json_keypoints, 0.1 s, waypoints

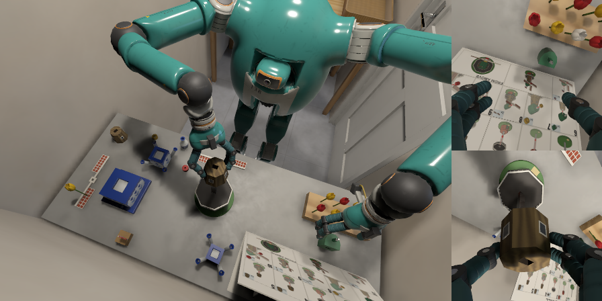R 519 -66 265, 29 30 -91, -70 71 0, 56, tips 0 -39 145, 12 35 146, -12 34 146. L 563 304 228, 19 2 -98, -24 97 -3, 94, tips 0 56 145, 12 -55 147, -12 -55 147. Base. Camera 737 25 832, -44 -13 -89, -34 94 3
{"right": {"points": [483.8, -101.4, 374.5, 546.0, -92.9, 265.3, 492.2, -38.7, 265.6], "thumb": [0.0, -38.5, 145.3], "index": [11.5, 35.5, 146.3], "middle": [-11.5, 34.3, 146.5]}, "left": {"points": [540.5, 301.9, 346.2, 549.8, 359.2, 226.8, 577.0, 248.9, 230.1], "thumb": [0.0, 56.1, 145.3], "index": [11.5, -54.9, 146.6], "middle": [-11.5, -54.6, 146.6]}, "base": [0.0, 0.0, 0.000]}

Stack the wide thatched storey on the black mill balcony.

{"right": {"points": [493.0, -102.6, 372.2, 551.3, -90.6, 263.4, 507.3, -46.1, 262.8], "thumb": [0.0, -21.7, 142.3], "index": [11.5, 22.8, 144.3], "middle": [-11.5, 21.6, 144.4]}, "left": {"points": [540.6, 302.1, 346.3, 549.9, 359.8, 226.9, 577.3, 248.5, 230.3], "thumb": [0.0, 56.3, 145.2], "index": [11.5, -55.2, 146.5]}, "base": [0.0, 0.1, 0.000]}
